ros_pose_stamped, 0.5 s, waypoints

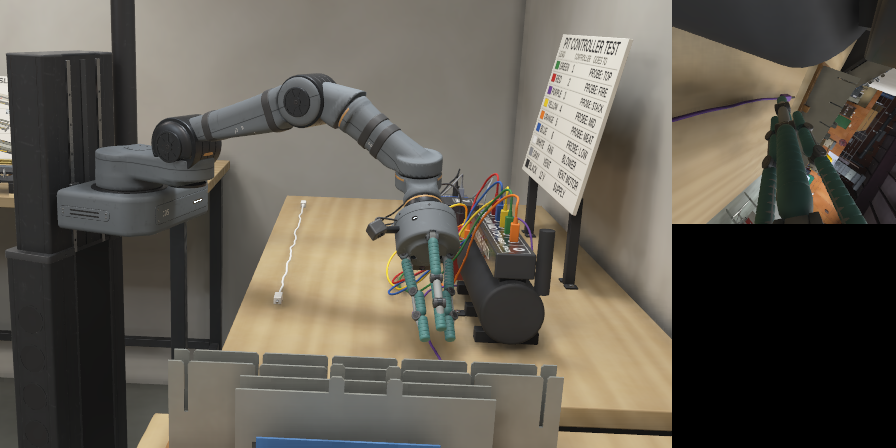R 786 -303 912, 32 -68 -66, 92 5 39, 28. Base. Camera 1033 -1457 1347, -33 92 -23, 94 34 3
pose: {position: {x: 0.7857, y: -0.3030, z: 0.9122}, orientation: {x: 0.677, y: 0.609, z: -0.121, w: 0.394}}
gripper: {position: 0.0277}
base: {forward: 0.0000, left: 0.0000, turn_left: 0.000}

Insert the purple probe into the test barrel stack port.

pose: {position: {x: 0.7877, y: -0.3078, z: 0.9078}, orientation: {x: 0.677, y: 0.610, z: -0.120, w: 0.394}}
gripper: {position: 0.0308}
